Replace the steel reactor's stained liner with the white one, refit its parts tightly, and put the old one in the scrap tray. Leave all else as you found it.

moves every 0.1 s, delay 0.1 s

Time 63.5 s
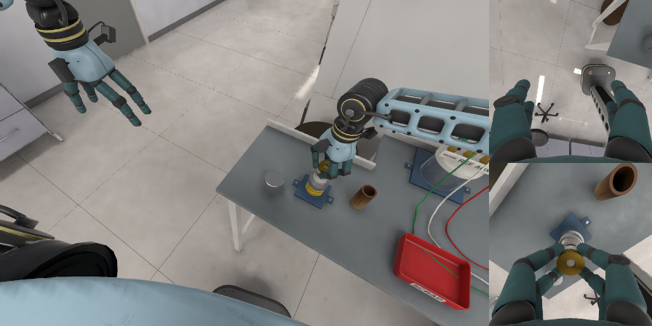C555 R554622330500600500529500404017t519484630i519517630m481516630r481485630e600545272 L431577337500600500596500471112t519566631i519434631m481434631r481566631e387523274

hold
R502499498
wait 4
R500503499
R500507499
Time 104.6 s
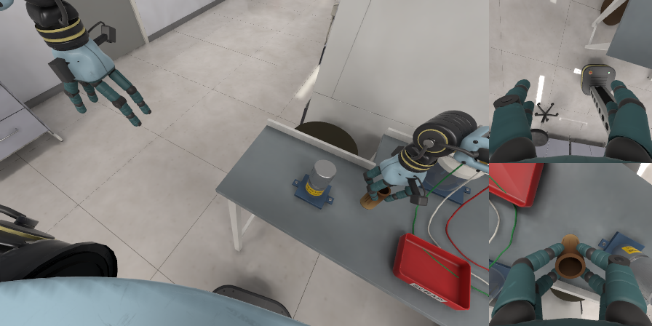C555 R590627313501600501400501510016t519484629i519516629m481516629r481484629e620547247 L431577337500600500596500471112t519566631i519434631m481434631r481566631e387522274

R538488442r500530483
R538489442t499519491
R538489441
R537490441
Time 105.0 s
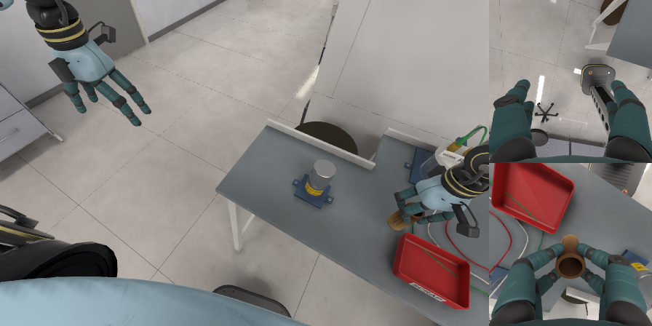C555 R603623295500600501400500510015t519484629i519516629m481516629r481485629e626550221 L431577338500600500596500471112t519566631i519434631m481434631r481566631e387522275

R536493443
R533498448
R524507462
R515515476
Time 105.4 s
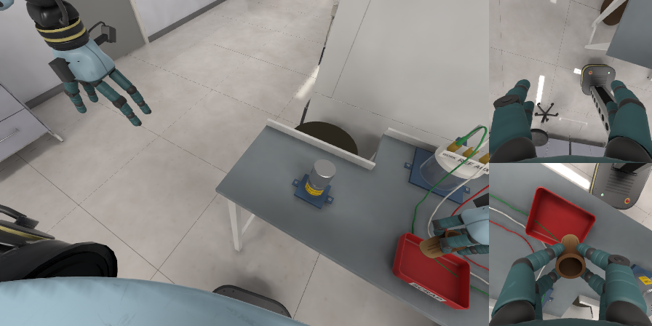C555 R612621280500600501400500510015t519484629i519516629m481516629r481485629e625554205 L431577338500600500596500471112t519566631i519434631m481434631r481566631e387522275

R507514488
R503509495
hold
hold
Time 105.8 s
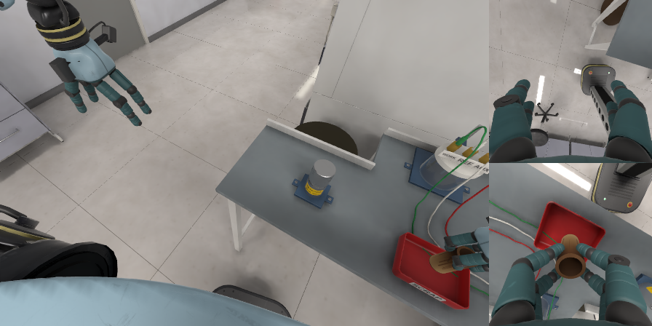C555 R616625274500600500400500510015t519484629i519516629m481516629r481485629e623556199 L431577338500600500596500471112t519566631i519434631m481434631r481566631e387522275

hold
hold
R499505499
R499511499
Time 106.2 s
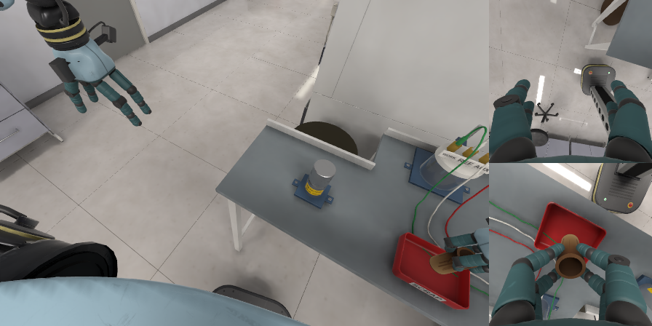C555 R616625274500600500400500510015t519484629i519516629m481516629r481485629e623556199 L431577338500600500596500471112t519566631i519434631m481434631r481566631e387522275

R500516499
R500517499
R500518499
R500518499500500500500
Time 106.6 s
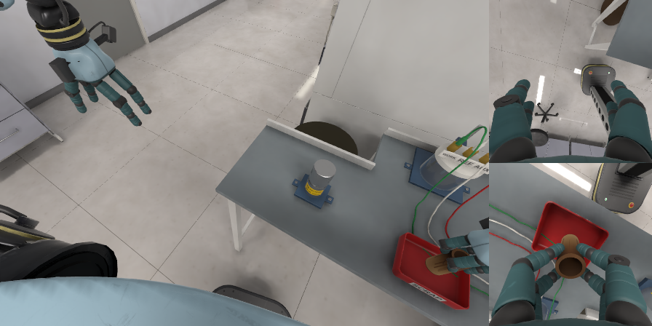C555 R616629274500600500400500510015t519484629i519516629m481516629r481485629e624555200 L431577338500600500596500471112t519566631i519434631m481434631r481566631e387522275

R499518499
R499516499
R499511499
R500506499
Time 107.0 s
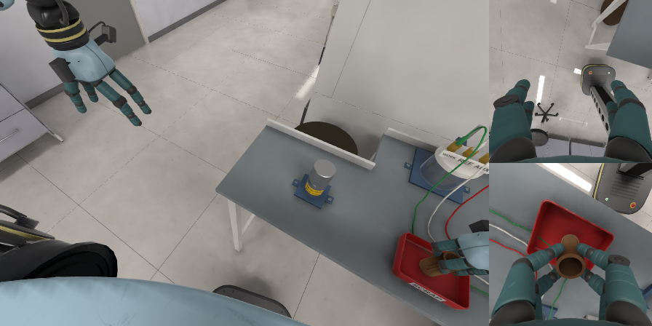C555 R616635274500600500400500510015t519484629i519516629m481516629r481485629e624555202 L431577338500600500596500471112t519566631i519434631m481434631r481566631e387522275

Rt499518492m500470482
hold
hold
Rt500509497i500483493m500484493r500516493
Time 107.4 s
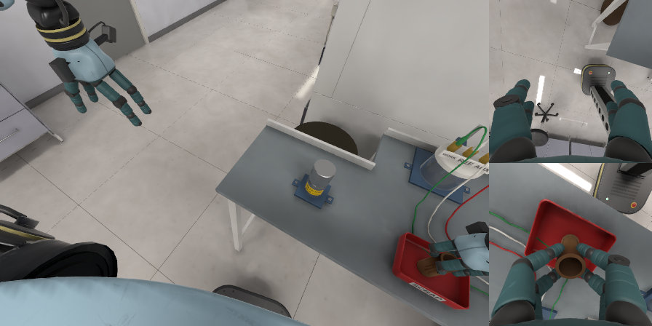C555 R616636274500600500400500510015t519484629i519515629m481516629r481485629e624555202 L431577338500600500596500471112t519566631i519434631m481434631r481566631e387522275

R499499499t500501500i500501500m500501500r500501500
R499498499t500498500i500502500m500502500r500498500
R500497499t500496500i500504500m500504500r500497500
R500490499t499489501i500511501m500511501r500489501
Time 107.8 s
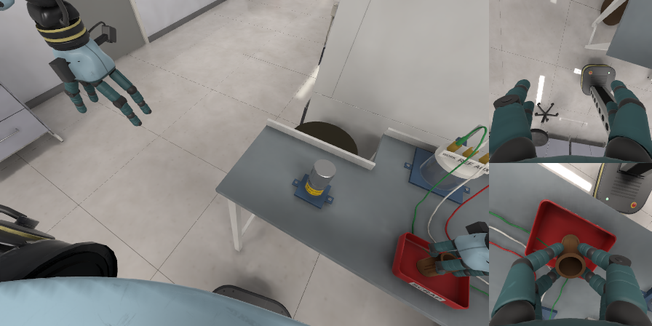C555 R616636274500600500400500510019t519483629i519518630m481518629r481483629e624555202 L431577338500600500596500471112t519566631i519434631m481434631r481566631e387522275

R500481499t499475501i500524501m500525501r500475501
R499468499t499480501m500521501r500478501
R499456499i500514500m500513500r500486500
R499446500i500505500m500505500r500495500
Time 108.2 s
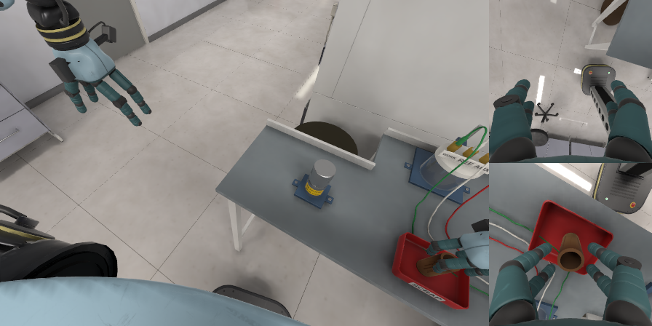C555 R616632274500600500400500510058t519462631i519536631m481536631r481464631e624555200 L431577338500600500596500471112t519566631i519434631m481434631r481566631e387522275

R500441499i500501500
R500440499
R500443499
R500452499
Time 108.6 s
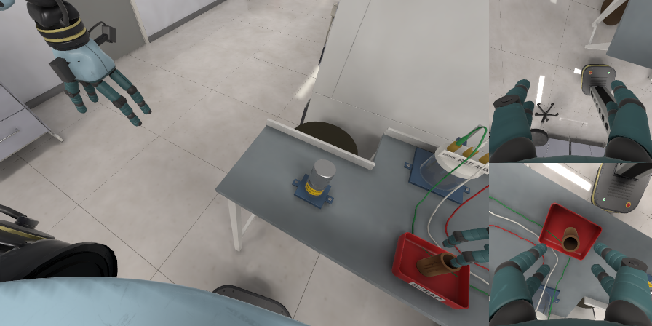C555 R616615274500600501400500510066t518459631i519541631m481541631r481459631e623555198 L431577338500600500596500471112t519566631i519434631m481434631r481566631e387522275

R500464499
R500478499
hold
hold
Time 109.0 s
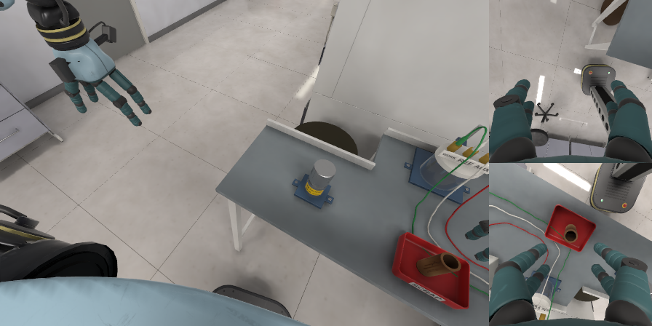C555 R616601274500600500400500510066t518459631i519541631m481541631r481459631e623554198 L431577338500600500596500471112t519566631i519434631m481434631r481566631e387522275

hold
R499499499
hold
hold
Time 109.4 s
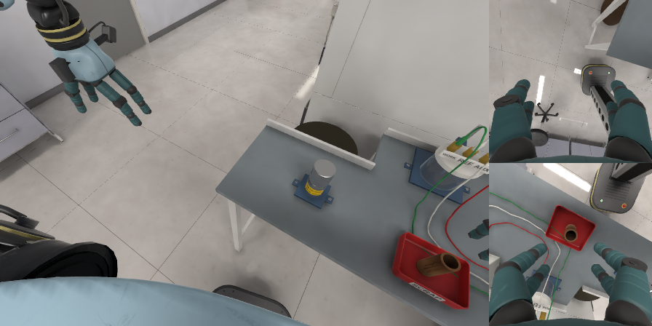C555 R617601274500600500400500510066t518459631i519541631m481541631r481459631e623554198 L431577338500600500596500471112t519566631i519434631m481434631r481566631e387522275

hold
hold
hold
hold
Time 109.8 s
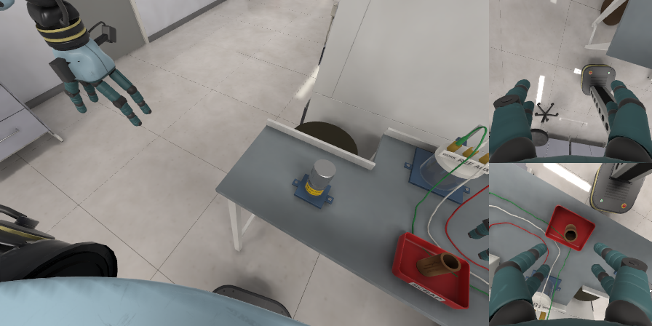C555 R616601274500600500400500510066t518459631i519541631m481541631r481459631e623554198 L431577338500600500596500471112t519566631i519434631m481434631r481566631e387522275

hold
hold
hold
hold
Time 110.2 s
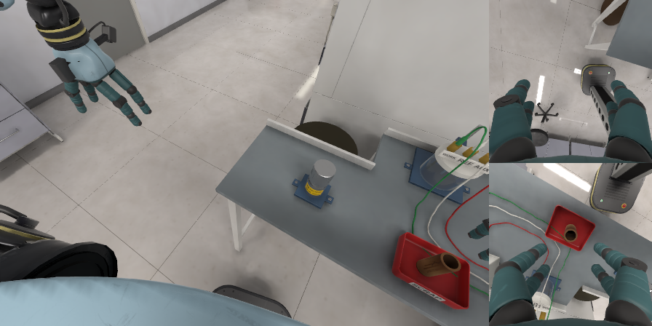C555 R616601274500600500400500510066t518459631i519541631m481541631r481459631e623554198 L431577338500600500596500471112t519566631i519434631m481434631r481566631e387522275

done
